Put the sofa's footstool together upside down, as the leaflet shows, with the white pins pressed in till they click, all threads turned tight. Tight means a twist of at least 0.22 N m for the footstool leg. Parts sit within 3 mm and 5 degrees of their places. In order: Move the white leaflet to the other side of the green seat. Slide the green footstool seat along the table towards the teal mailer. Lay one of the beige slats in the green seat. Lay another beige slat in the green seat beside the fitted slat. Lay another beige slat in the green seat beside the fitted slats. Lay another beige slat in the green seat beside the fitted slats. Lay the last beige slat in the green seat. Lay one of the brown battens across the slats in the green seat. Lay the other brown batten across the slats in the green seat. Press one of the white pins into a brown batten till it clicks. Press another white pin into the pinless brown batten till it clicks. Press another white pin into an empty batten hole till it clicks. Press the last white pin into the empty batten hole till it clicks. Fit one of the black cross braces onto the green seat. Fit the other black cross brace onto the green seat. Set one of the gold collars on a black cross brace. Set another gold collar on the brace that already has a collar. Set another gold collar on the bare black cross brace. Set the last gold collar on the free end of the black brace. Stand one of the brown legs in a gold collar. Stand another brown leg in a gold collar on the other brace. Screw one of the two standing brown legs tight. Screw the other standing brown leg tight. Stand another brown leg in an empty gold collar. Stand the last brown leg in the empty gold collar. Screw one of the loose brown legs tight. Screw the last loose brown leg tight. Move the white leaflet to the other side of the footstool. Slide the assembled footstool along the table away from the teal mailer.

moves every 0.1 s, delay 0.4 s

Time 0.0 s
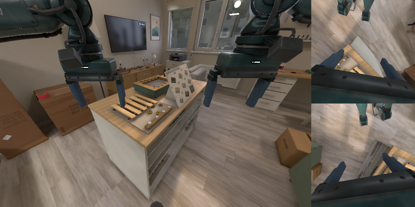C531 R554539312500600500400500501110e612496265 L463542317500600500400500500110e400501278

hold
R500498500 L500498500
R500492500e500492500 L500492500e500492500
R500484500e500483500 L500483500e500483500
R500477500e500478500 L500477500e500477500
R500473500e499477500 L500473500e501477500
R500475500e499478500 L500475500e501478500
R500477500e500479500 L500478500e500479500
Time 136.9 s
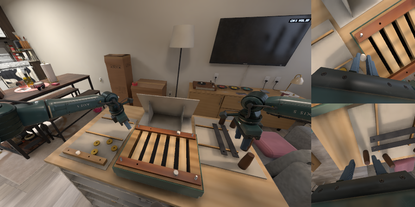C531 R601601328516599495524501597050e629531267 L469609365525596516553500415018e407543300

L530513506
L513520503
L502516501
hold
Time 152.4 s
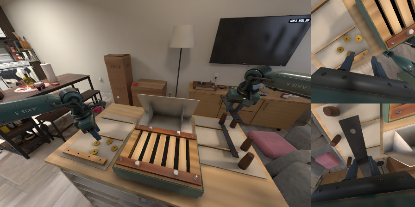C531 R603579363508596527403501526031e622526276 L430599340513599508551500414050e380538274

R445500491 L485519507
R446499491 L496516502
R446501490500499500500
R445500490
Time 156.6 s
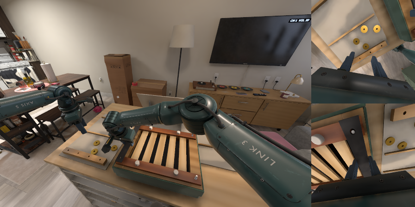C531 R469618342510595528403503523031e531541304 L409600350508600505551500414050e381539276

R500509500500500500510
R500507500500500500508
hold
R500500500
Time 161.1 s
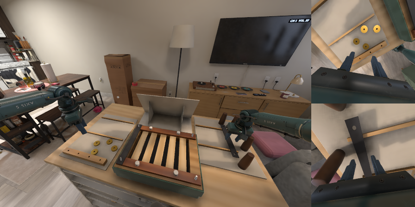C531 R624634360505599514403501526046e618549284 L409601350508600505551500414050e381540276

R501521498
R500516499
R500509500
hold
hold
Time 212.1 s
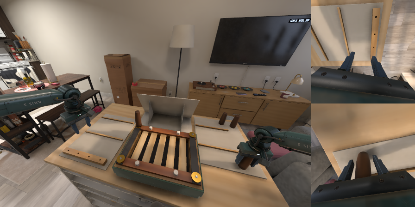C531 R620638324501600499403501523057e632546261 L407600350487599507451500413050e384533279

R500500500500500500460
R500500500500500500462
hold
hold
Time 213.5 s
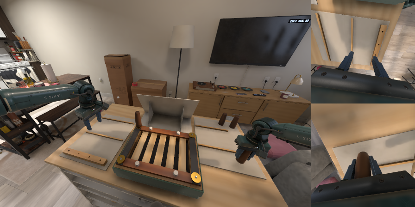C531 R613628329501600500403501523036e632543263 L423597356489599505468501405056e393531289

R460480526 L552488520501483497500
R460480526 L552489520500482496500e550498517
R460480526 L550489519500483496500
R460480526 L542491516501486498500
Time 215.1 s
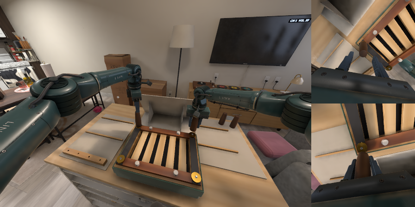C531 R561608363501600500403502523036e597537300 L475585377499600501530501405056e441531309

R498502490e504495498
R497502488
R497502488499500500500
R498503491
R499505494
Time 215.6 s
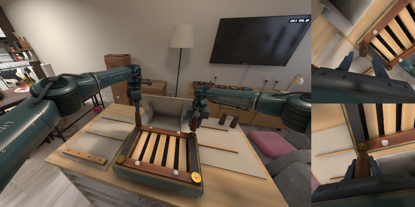C531 R561609363502600500403502523036e597537300 L475585377499600501530501405056e441531309

R499507497
R500507499
hold
hold
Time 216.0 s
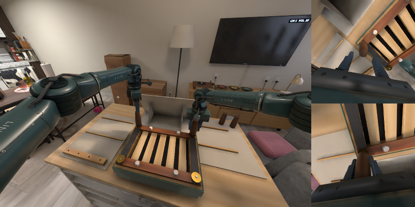C531 R559610358502600499403502523036e599536299 L475585377499600501530501405056e441531309

L500510500500501499500
L500521500
L500532500
L500537501
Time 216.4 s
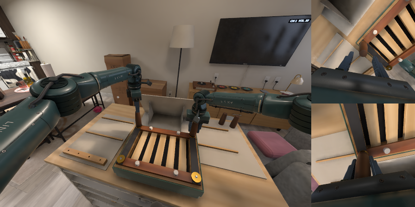C531 R559612357502600499403502523036e600537299 L475585377499600501530501405056e442531309

L500540501
L500537500500500500489
L501529500
L501519500
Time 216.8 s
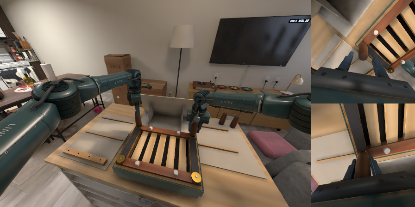C531 R559612357502600499403502523036e600537299 L475595377500600501529501404056e440537310

L500509501
hold
hold
hold
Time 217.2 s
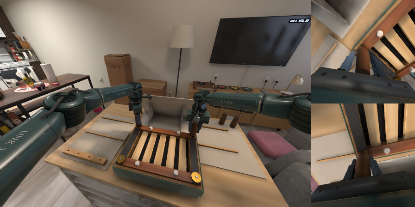C531 R559612357502600499403502523036e600537299 L475608377499600501529501404046e441542310

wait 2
R500503500500522499504 L500500500499509500485
R500503500500544499500 L500500500499519500500
R500503500500554499500 L501501500500523500500
R500503500500555499500e497495501 L501501500500523500500
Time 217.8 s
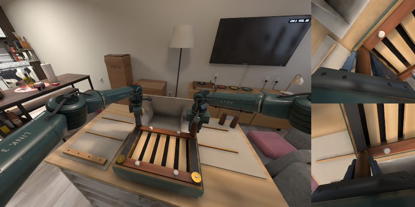C531 R559612357502600499403502523036e600537299 L475610377500600501529501404045e441543311

R500503500500555499500 L501501500500523500500
R500503500500555499500 L501501500500523500500
R500503501500555499500 L501501500500523499500
R500503501500555499500 L501501500500523499500
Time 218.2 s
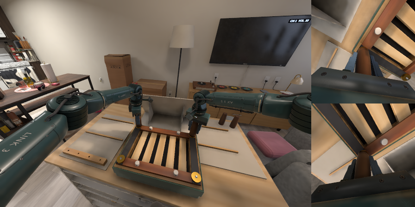C531 R559612357501600499425502567036e600536299 L475610377500600500508500400035e441544311

R500503501500556499500 L501501500500523500500
R500503501500556499500e496494501 L501501500500523500500
R500503501500555499500 L501501500500523500500
R500503501500555499500 L501501500500523500500
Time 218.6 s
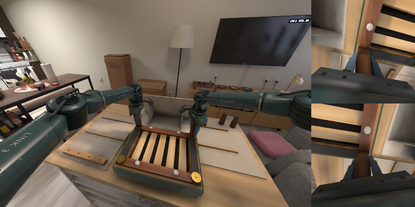C531 R559612357502600499495501600036e599534299 L475610377500600500475500403035e441544311

R500503501501555499500 L501501500500523500500
R500503501501555499500 L501501500500523500500
R500503501501555499500e495494502 L500501500500523500500
R500503501501556498500 L500501500500523500500
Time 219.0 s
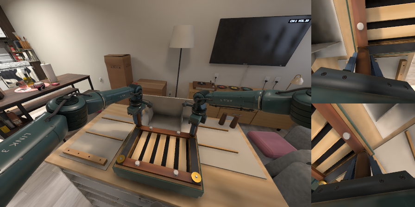C531 R559612357502600498575500567036e598532300 L475610377500600501441500419035e441545311

R500503501500555498500 L500501500499523500500
R501503501500555498500e499502501 L501501500499523500500
R501503501500555498500 L501501500500523500500
R501503501500555498500 L500501500500523500500
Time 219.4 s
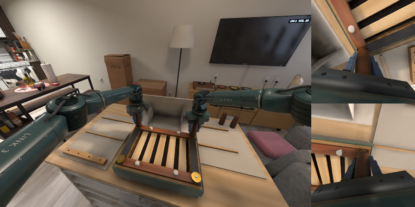C531 R559612357501600499600499504036e597531300 L475610377500600501420500440035e441545311

R501503501500555498500 L500501500500523500500
R501503501500556499500e499502501 L500501500500523500500
R501503501500556499500 L500501500499523500500
R501503501500555499500 L500501500499523500500
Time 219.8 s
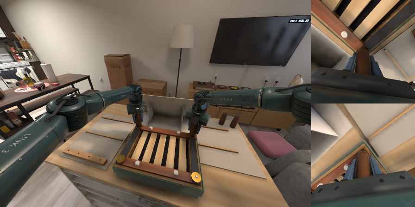C531 R559612357501600499566499425036e597530300 L475610377500600501403500474035e441545311

R501503501500555499500 L500501500500523500500
R501503500500552499500 L500501500500522500500
R501503500500534499500 L500501500500514500500
hold
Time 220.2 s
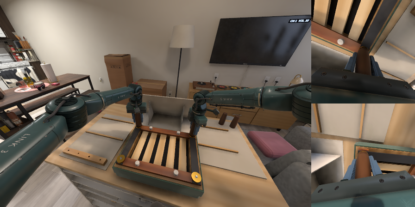C531 R559612357501600499502499400036e596529300 L475610377500600501400500504035e441545311

hold
hold
R501503500500481500510 L500501500500477500510
R501503500500461500500 L500501500500454500500
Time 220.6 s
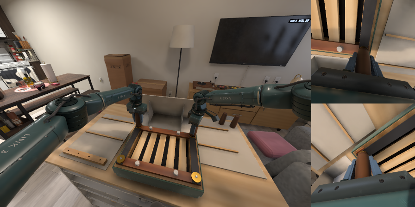C531 R559612357501600499439500421036e595527300 L475610377500600501405500532035e440546311

R500502500500452500500 L500500500499443500500
R500502500499452500500e502504499 L500499500500443500500e502495500
R500502500499451500500 L500500500500443500500
R500502500500451500500 L500500500500443500500
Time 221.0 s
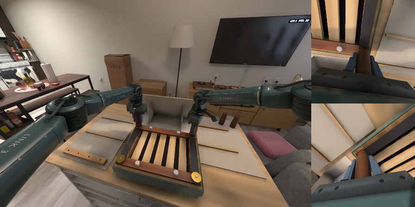C531 R559612357501600499453500412045e596529300 L475610377500600501401500512041e440546310

R500502500500452500500 L500500501500443500500
R500502500499452500500 L500500500500443500500
R500502499499451500500 L500500500500443499500
R500502499500451501500 L500500500500443499500
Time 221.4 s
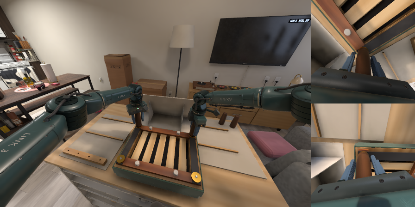C531 R559612357502600499521499402046e597531300 L475610377500600500424500435045e441544311

R500502499500451501500 L500500500500443500500
R500502500500452500500 L500500500500443500500
R500502500499452500500 L500500501500443500500
R499502500499451500500e499503501 L500500501500443500500
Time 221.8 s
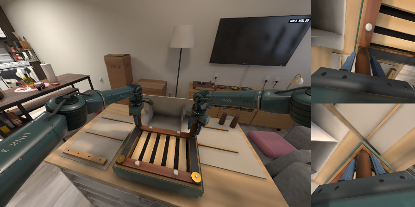C531 R559612357502600499574498433046e598532299 L475610376500600500487500401045e441544310

R499502500500451500500 L500500500500443500500
R499502499500451500500 L500500500500444500500
R500502499499451500500e501503499 L500501500500443500500e502495500
R500502499499452500500 L500501500500443500500
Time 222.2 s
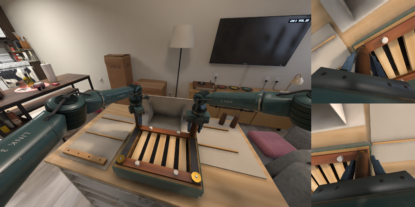C531 R559612357502600499600498505046e599535299 L475610377500600500572500430045e441543311

R500502500500452500500 L500500500500443500500
R500502500500451501500 L500500500500443499500
R500502499499451501500 L500500500500443499500
R500502499499452500500 L500500500499443500500
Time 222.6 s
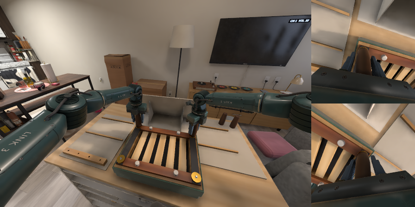C531 R559612357502600499578499563046e599536299 L475610377500600501600500495045e441542310

R500502500500452500500e499500501 L500500500499443500500
R500502500500451500500 L500501500500443500500
R500502499499451500500 L499501500500443500500
R500502499499458500484 L500500500500451500485
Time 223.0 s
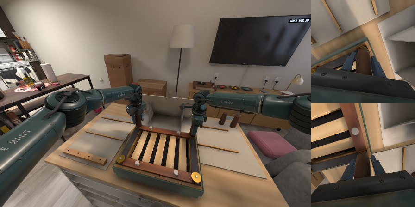C531 R559612357501600499519501598046e600537299 L475610376500600501571499570045e441541310

R500502500500491500500 L500500500500489500500
R500502500500526500500 L500500500500531500500
R500502500500545499500 L500501500500553500500
R500502500500550499500 L501500499500557500500
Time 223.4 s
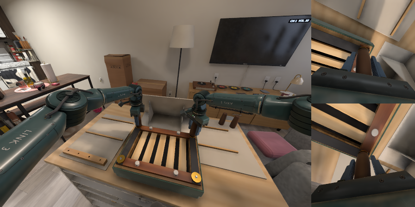C531 R559612357502600499451502587046e600538299 L475611376500600501496499600045e442540310

R500502500500551499500e498494500 L501500499499557500500
R500502500500551499500 L501500499500558501494
R500502500500550499500 L501500499500558501500
R500502500500550499500 L500500499499558500500
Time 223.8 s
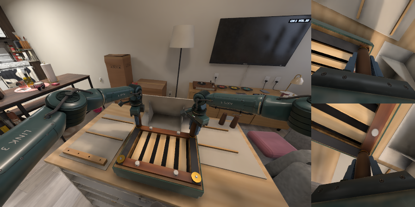C531 R559612357502600499467502594036e600538299 L475610377500600501518499598035e442541310

R500502500500551498500 L500500499499557500500
R500502500500551498500 L500500499500557501500
R500502500500551498500 L500500498500558501500
R500502500499550498500e495495502 L500500498499558501500
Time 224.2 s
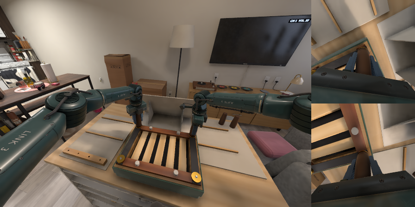C531 R559612357501600499537501593036e600537299 L475610377500600501585500553035e441542310

R500502500500550498500 L500500499499557501500
R500502500500551498500 L500500499500557501500
R500502500499551498500e496498502 L499500499500557501500e500498500
R500502500499550498500 L499500499500558501500
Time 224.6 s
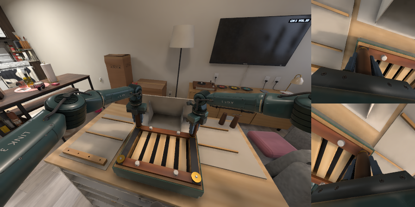C531 R559612357501600499589500546036e600536299 L475610377500600501596500473035e441543310

R500502500499550498500e493494503 L499500499500558501500
R500502500499551498500 L499500499500557501500
R501502500499551498500 L499500499500557501500
R501502500499550498500 L499500500501557501500
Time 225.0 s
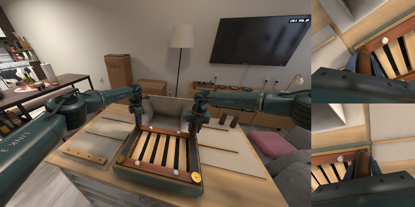C531 R559612357501600500595499468036e599534299 L475611377501600501537500407035e441544310

R501502500499550498500 L499500500501558500500
R501502500499551498500 L499500500500558500500
R501502500499551499500 L499500500500557500500
R501502500499551499500 L499500500500557500500
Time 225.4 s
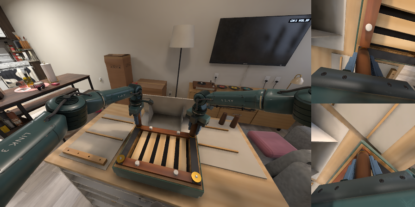C531 R559612357501600500551500414036e598531299 L475610376500600500456500410035e441544310

R500502500499551499500e494494502 L500500500500557500500
R500502499499547499500 L500500500500553500500
R501502499499530499500 L500500500500534500500
R501502499499513500500
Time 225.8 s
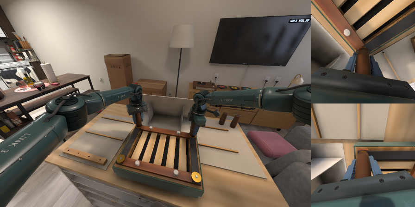C531 R559612357502600500491500400036e597530299 L475610376500600500407500462035e441545310

L500500500501502500500
hold
hold
R500502499499481500510 L500500500499477500510
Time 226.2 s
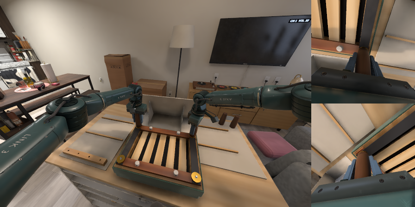C531 R559612357502600500436501423036e596528300 L475611376500600500405500530035e441546310

R500502499499461500509 L500500500499454500500
R501502499499452500500 L500500500500444500500
R501502500499451500500 L500500501500444500500
R500502500499451500500e500505501 L500500501500443500500
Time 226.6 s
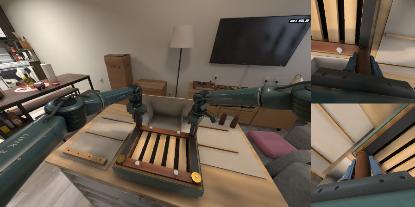C531 R559612357502600500434501425036e596528300 L475611376500600501405500532035e440546310

R500502500499451500500 L500501500500443500500e501496501
R500502500500451500500 L500501500500444500500
R500502500500451500500 L500500500500443499500
R500502499499451500500 L501500500500443499500
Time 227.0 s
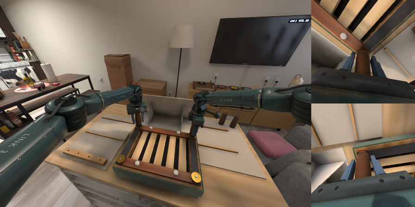C531 R559612357502600499491499400045e597531300 L475611377500600501408500461045e440545310

R500502499499451500500 L500500500500443500500
R500502500499451501500 L500500500500443500500
R500502500500450501500 L500500500500443500500
R500502500500450500500e500501500 L500500501500444500500
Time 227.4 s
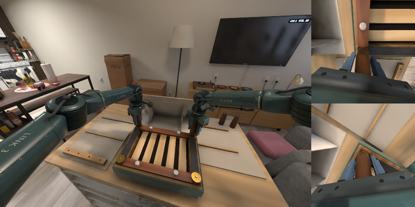C531 R559612357502600499565498424045e598533299 L475611376500600501476501403045e440544310

R500502500500451500500 L500500501500444500500
R500502500499451500500 L500500500500443499500
R500502499499451500500 L500500500500443499500
R499502500500451500500e501503499 L500501500499443500500e503495500
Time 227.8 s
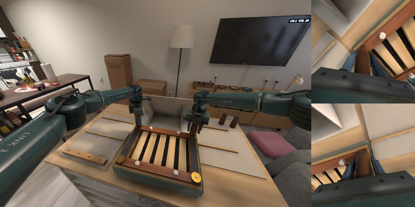C531 R559612357501600499599499486045e599535299 L475611376500600501555501417045e441544310

R499502500500451500500 L500500500499443500500
R500502499499450500500 L500500500500443500500
R500502499499450500500 L500500500500444500500
R500502500500451500500 L500500500500444500500
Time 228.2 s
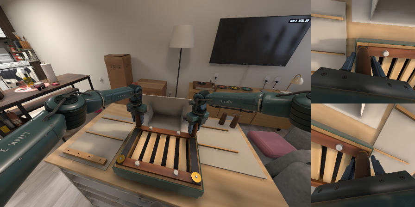C531 R559612357502600499584499554045e599536299 L475611376500600501599500484045e441543310

R500502500500451501500 L500500500500443500500
R500502499499451500500 L500501500500443500500
R500502499499451500500e499502501 L500501500500443500500
R500502500499451500500 L501500500500443500500
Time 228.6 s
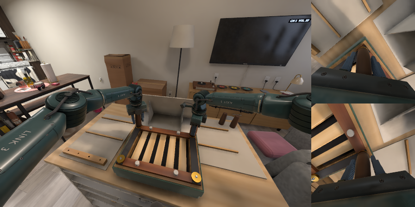C531 R559612357502600499536500593045e600537299 L475611376500600500585500553045e442541310

R500502500500457500485 L500500500500451500485
R500502500500490500500 L500500501500489500500
R500503500500526500500 L500500501500531500500
R500503500500546499500e498495500 L501500499499553500500
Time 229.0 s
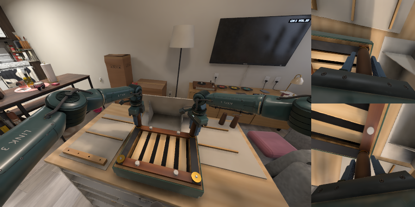C531 R559612357502600499466502594045e600538299 L475611376500600501519499598045e442541310

R500502500500550499500 L501500499499557500500
R500502500500551499494 L501500499499558500494
R500503500500551499500 L501500499500558500500
R500503500500550499500 L501500499500558500500
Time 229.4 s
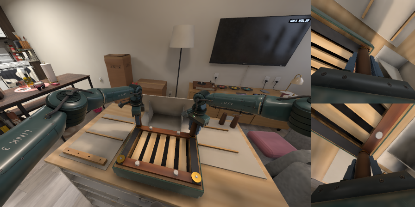C531 R559612357502600499450502587036e601539299 L475611377500600501499499600035e442541310

R500503500500550499500 L501500499499558500500
R500503500500551499500 L501500498499558500500
R500503500500551498500e496496502 L500500498500558501500
R500503500500550498500 L500500498500558501500
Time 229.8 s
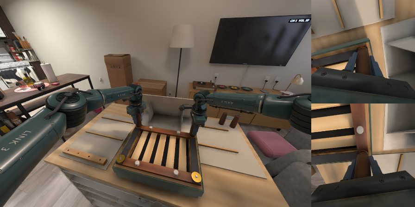C531 R559612357501600499519501598036e600537299 L475610377500600501573499569035e441542310

R500503500500550498500 L500500498499558501500
R500503500499551498500 L500500498499558501500
R500503500499551498500e494496503 L500500499500558501500
R500503500499550498500 L499500499500557501500
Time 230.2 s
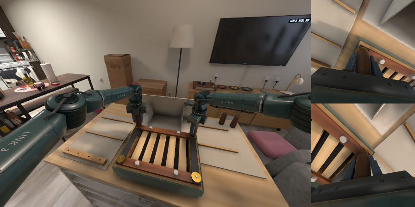C531 R559612357501600499579500562036e600536299 L475611377500600501600500493035e441543310

R500503500499550498500 L499500499500557501500
R500503500499551498500 L499500499500558501500
R500503500499551498500e494494502 L499500499501558501500e499497501
R500503500499550498500 L499500499501558501500
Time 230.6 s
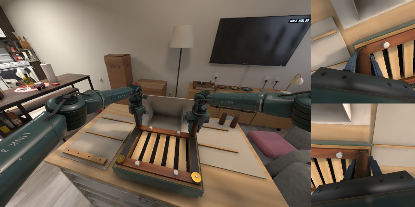C531 R559612357501600500600499495036e600535299 L475611377501600501562500422035e441544310

R500503500499550499500 L499500500501558501500
R501503500499551499500 L499500500500558501500
R500503500499551499500 L499500500500558500500
R500503500498550499500 L499500500500557500500
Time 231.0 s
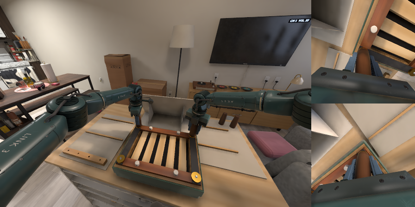C531 R559612357501600500572500431036e599533299 L475611377501600500485500401035e441544310

R500503500498550499500 L499500500500557500500
R500503500499551499500e493493502 L500500500500557500500
R500503500499548499500 L500500500500553500500
R500503499499531499500 L500500500500534500500
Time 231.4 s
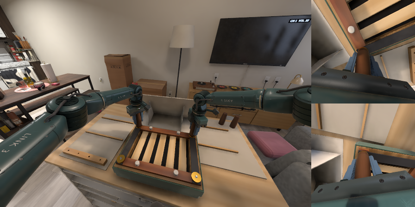C531 R559612357501600500501500400036e597531299 L475611376500600500411500454035e441545311

hold
hold
hold
R500503499499482500510 L500500500500477500510
